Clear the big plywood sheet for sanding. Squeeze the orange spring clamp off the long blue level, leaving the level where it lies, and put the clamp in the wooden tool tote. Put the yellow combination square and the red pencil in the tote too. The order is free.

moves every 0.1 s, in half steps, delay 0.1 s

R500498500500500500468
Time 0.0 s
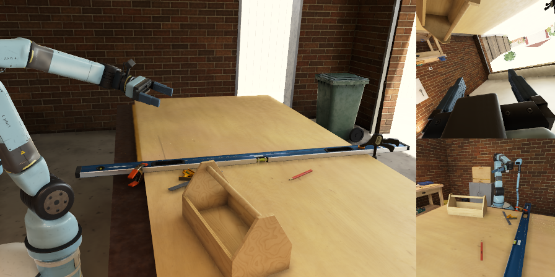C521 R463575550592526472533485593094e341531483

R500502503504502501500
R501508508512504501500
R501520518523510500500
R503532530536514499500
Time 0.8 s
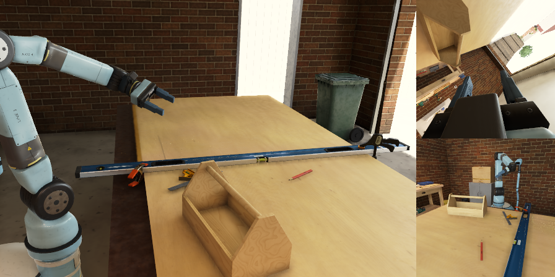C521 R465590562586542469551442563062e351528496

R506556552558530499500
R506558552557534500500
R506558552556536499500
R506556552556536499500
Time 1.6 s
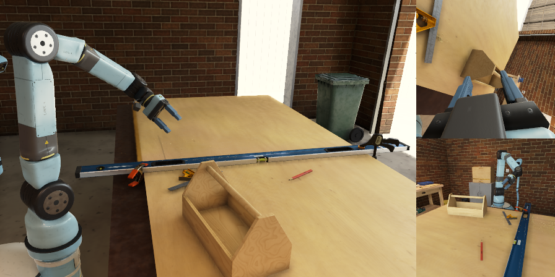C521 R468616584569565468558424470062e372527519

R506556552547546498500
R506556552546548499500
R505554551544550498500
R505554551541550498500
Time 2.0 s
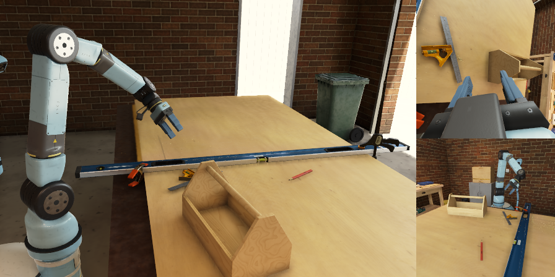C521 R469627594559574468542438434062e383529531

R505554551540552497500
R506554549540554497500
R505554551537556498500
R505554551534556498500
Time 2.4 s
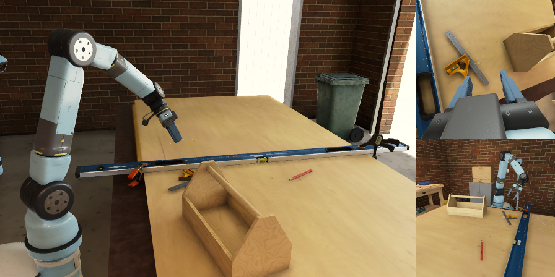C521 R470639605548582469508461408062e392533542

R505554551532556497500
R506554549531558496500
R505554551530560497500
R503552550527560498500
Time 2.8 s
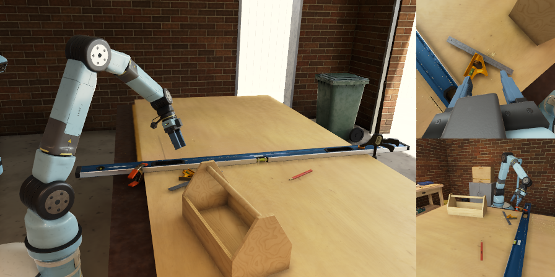C521 R472651616537588470466482408062e401540554

R505552546524560498500
R505554544522556497500
R508556533518548499500
R508558523514536498500
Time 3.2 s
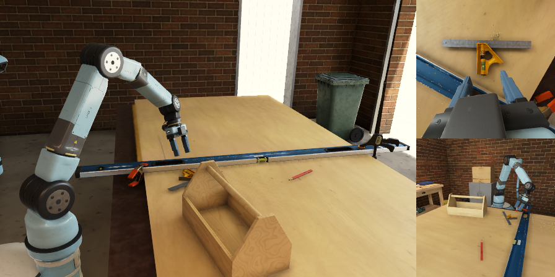C521 R473665626525593471429497430062e407547565

R512560507508524499500
R511554496506512499500
R510542490
R506528492
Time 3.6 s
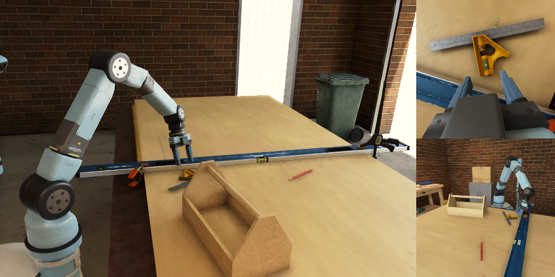C521 R475676625523593472423500436062e412552570

R504514495
hold
R498498499
hold
hold
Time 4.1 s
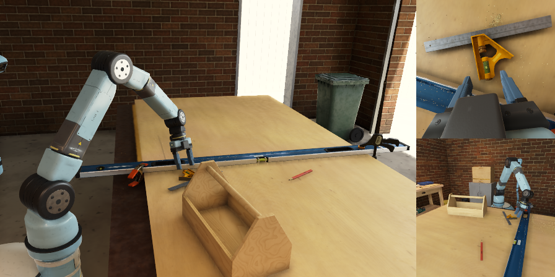C521 R476678625523593473423500436062e412553571

hold
hold
R498494499
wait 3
R500500500
R501504498
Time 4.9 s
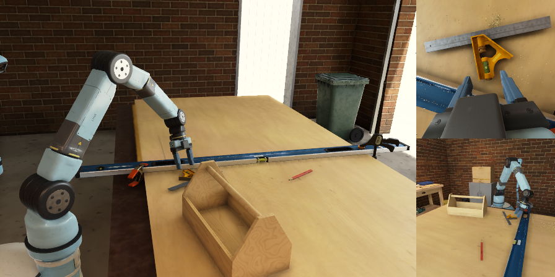C521 R476678625523593473423500436062e412552571

R501512496
R502516494
R505518494
R505518494
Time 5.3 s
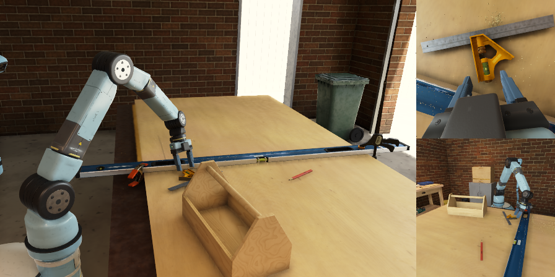C521 R477681624523593473423500436062e413554572

R502514497
R500508497
hold
hold
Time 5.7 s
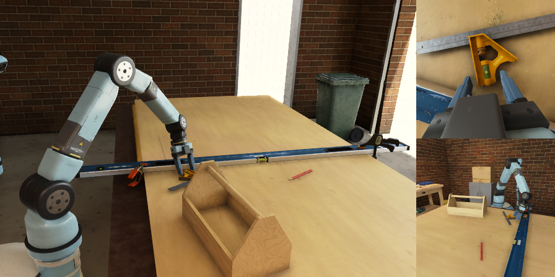C521 R477684623523593473423500436062e414555573

R500496500500500500460
R500496500500500500460
R500498500500500500460
hold
R498498499500500500460
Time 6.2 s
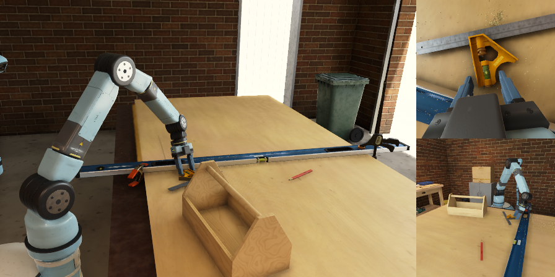C521 R477684623523593473423500436044e414555573

R498496499500500500460
R500496500500500500490
R500496500500500500490
R499498502500500500490
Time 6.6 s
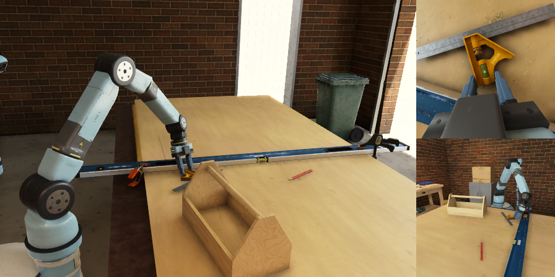C521 R477684623523593472423500436041e414555573

R497498500
hold
hold
hold
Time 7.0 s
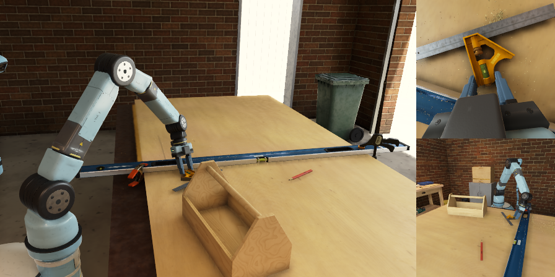C521 R477684623523593472423500436041e414555573

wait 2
R501486498
R502474497
R504456495
R503440492
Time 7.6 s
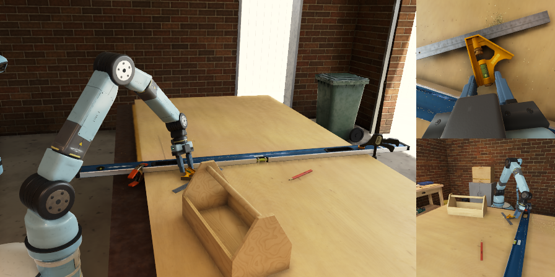C521 R478678622522594473423499436041e413553570

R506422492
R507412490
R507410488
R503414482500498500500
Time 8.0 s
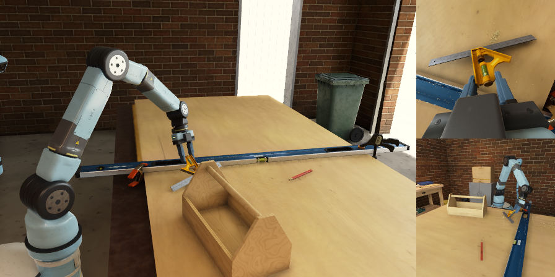C521 R479660620522594473423500436041e409547563

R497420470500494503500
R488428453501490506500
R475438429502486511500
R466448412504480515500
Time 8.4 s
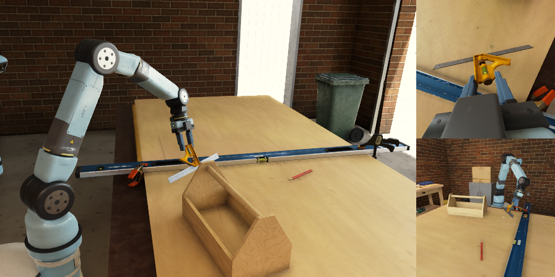C521 R477648611520595476428497430039e403539550

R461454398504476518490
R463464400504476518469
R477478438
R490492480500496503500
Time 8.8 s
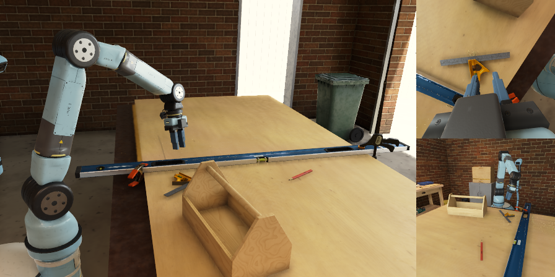C521 R470640592513597481440492420017e393531534

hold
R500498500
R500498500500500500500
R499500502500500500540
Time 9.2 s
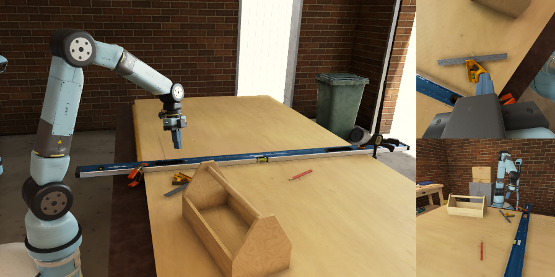C521 R470641592513597481441492420000e393531534

R497508508501502498540
R495520516503502500540
R492534527504504501540
R491550538506506499540
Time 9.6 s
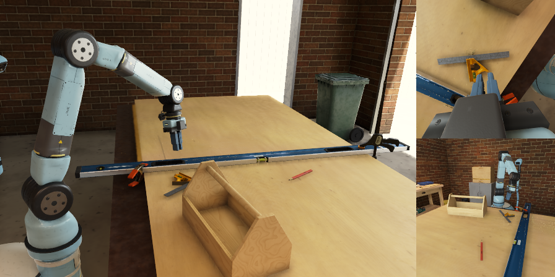C521 R469647597512598483438494421025e395532536

R490562547507506500540
R489568552507506500533
R492570551507506500500
R492568547507506498500
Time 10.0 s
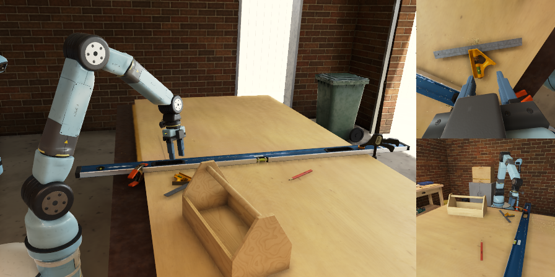C521 R467660606511598487435497424056e402537545

R495566536506504499500
R497562528504502501500
R501554518503502500500
R500540510
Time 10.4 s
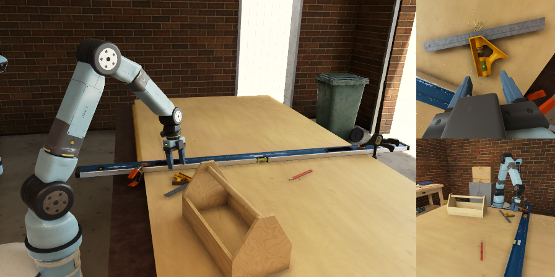C521 R467674612511599489433499425062e408542554

R502526504
R500516503
hold
hold
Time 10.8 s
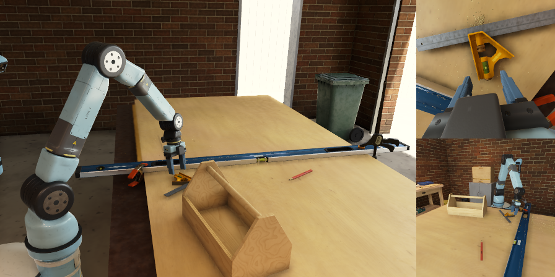C521 R467678613512599489433500425062e410544557

hold
R501500498
R501506498
R501512498
R501518498
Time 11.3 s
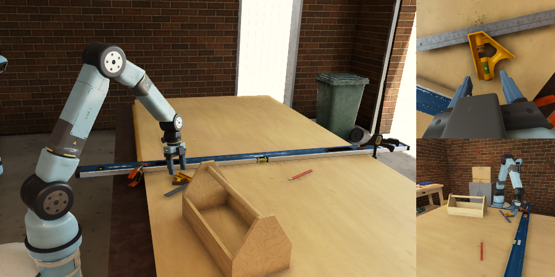C521 R467679613512599489433500425062e410544557

R502520497
R502520497
R500514497
R500508500
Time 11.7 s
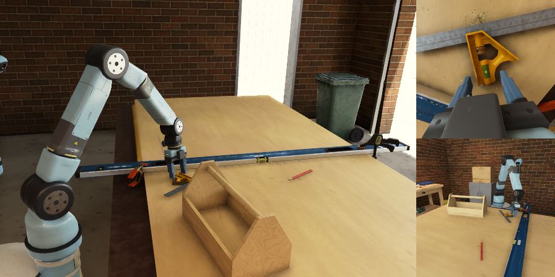C521 R468684613512599489433500425062e412546559

R500502500
hold
hold
R498496499500500500460
R498496499500500500460
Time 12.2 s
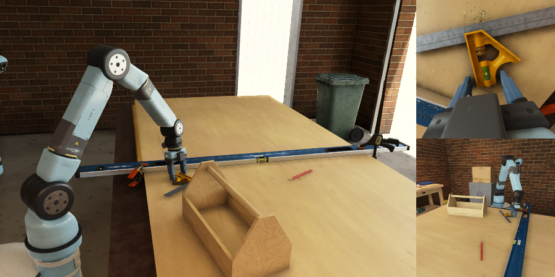C521 R468685613512599489433500425062e412546560

R498498499500500500460
R500498500500500500460
R500498500500500500460
R500496500500500500490
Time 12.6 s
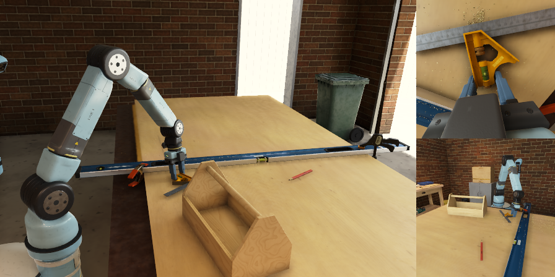C521 R468685613512599489433500425042e413547560

R498496499500500500490
R498498499500500500490
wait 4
R501488498
R501476498
R504456495
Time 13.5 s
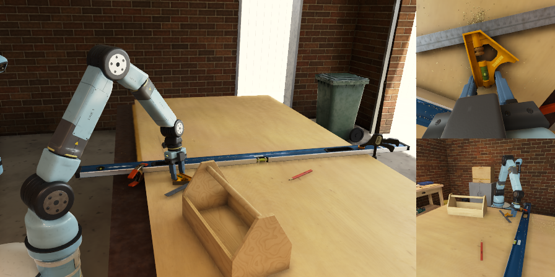C521 R468684612511599490433500426041e412546558

R505440496
R508426493
R508418493
R507414490
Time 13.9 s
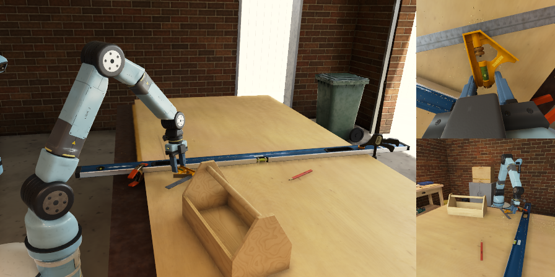C521 R470669611511599490433500426041e407541552

R506416489
R502420477500496500500
R493426462502492501500
R483436442503486502500
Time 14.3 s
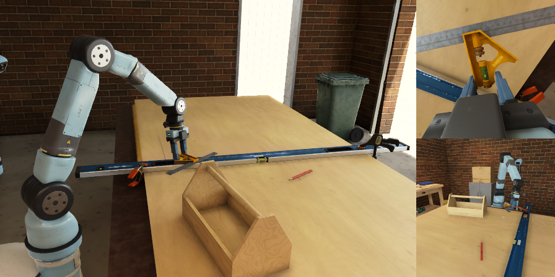C521 R470655607511599491435500424041e400535542

R475444424502482504500
R468450409504480505500
R466454402504478505500
R468458396505476504500
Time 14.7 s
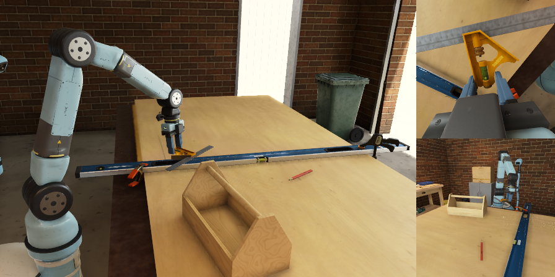C521 R465644590509600495446501416041e387529526

R470460393506474502500
R474462391507474500500
R481464391507474500500
R487466390507474498500
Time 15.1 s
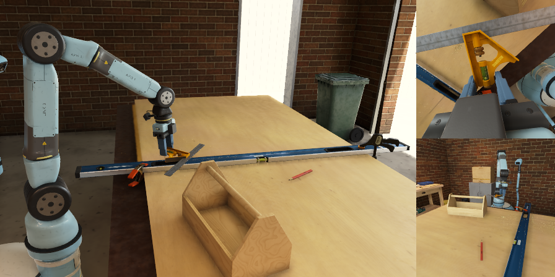C521 R459636568507600503463505407041e369526512

R491470388506472495500
R497474388506472492500
R504476388506472489500
R511480386504472488500
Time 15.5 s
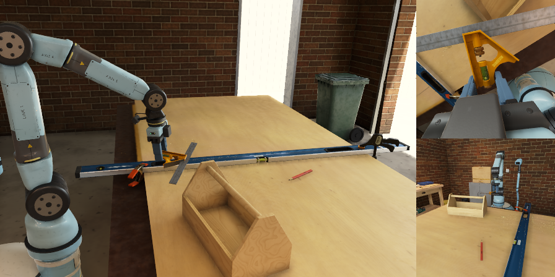C521 R458631544510599510484512402041e355527503

R517484388502470487500
R527488388502470484500
R531492388500472480500
R540498390498474479500
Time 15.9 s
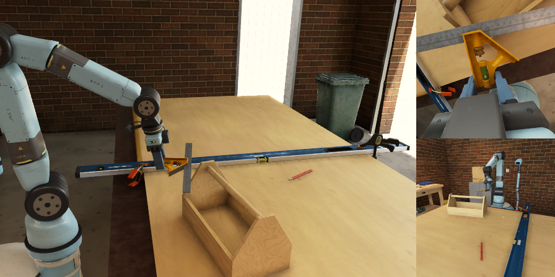C521 R462629520517597517507516401041e351527499

R547502393496474479500
R555506396493474480500
R555508399491474478500
R555510409491478478500
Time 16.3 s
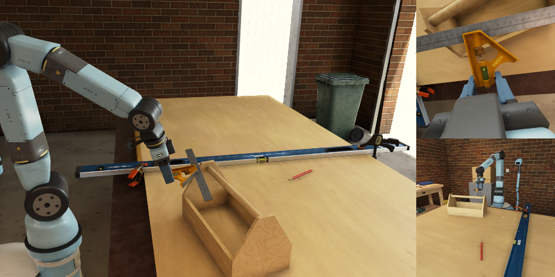C521 R473630497527594518528510405041e359527500

R551510425490484480500
R538508449491488486500
R525502466494492491500
R512498484
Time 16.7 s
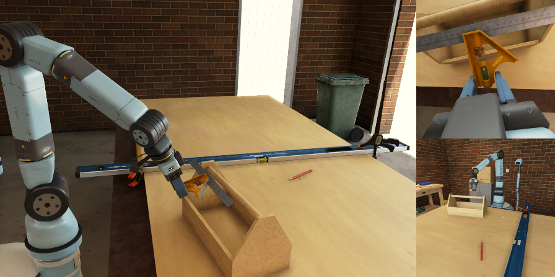C521 R482632483536592516540501408041e368526503

hold
hold
hold
R499496502501500498500
R500498500
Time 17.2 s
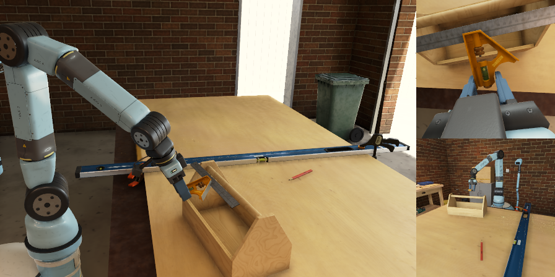C521 R483633482537592516541500409041e369526503

R505510504500500500500
R512528507499500502500
R525550514498500506500
R538566519497500508500
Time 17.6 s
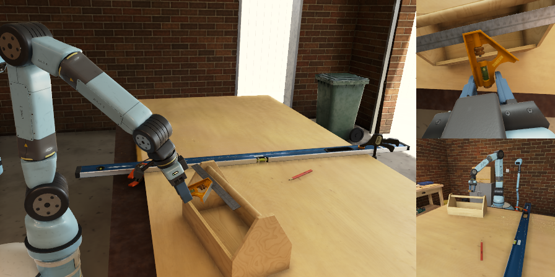C521 R485637483535592516541500409041e377527507

R552570527496500509500
R561564528495500506500
R567552530498500503500
R566542529
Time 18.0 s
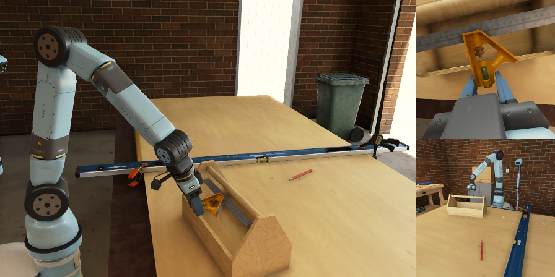C521 R497653488529595513541500409041e400531516

R560536527
R552536524e567526527
R537542518e559526521
R523548512e551524508
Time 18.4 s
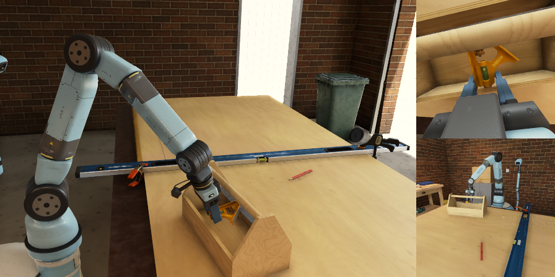C521 R509662494528595513541500409041e415537522

R514550505500500500500
R508552503498500503500
R505546504496500505500
R503540502497500508500
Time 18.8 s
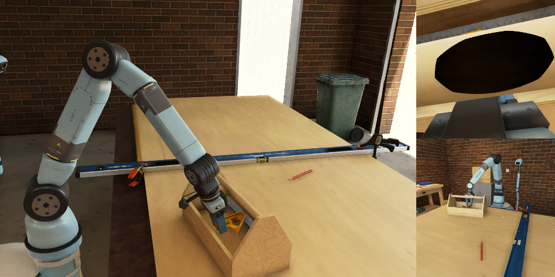C521 R512674495526596512541500409041e425542524

R504532501497500508500
R502526501497500508500
R502514501496500505500
R502508501498500503500
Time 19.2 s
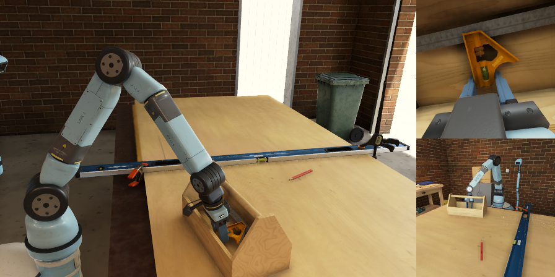C521 R513682495520598509541500409041e432546527

R500500500499500502500
hold
hold
hold
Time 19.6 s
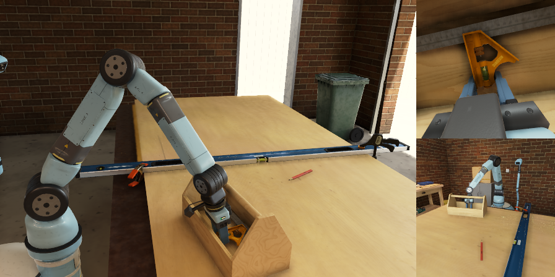C521 R513683496518598508541500409041e432547528

R500498500500500500517
hold
hold
R497496500
hold
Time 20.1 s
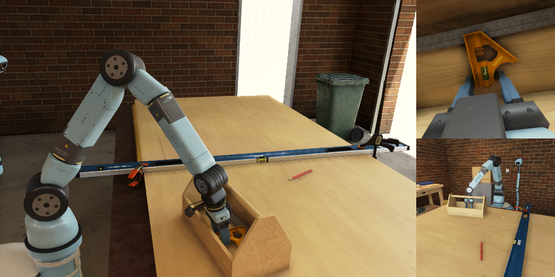C521 R513683496518598508541500409058e433547528

hold
R498492499501500498500
R497486498502500497500
R495472496503500492500
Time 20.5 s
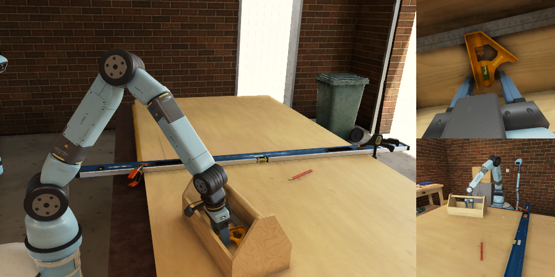C521 R513681495520598509541500409058e431546527

R494456498505500486500
R488436496508500483500
R480420493508500483500
R476414489508500483500
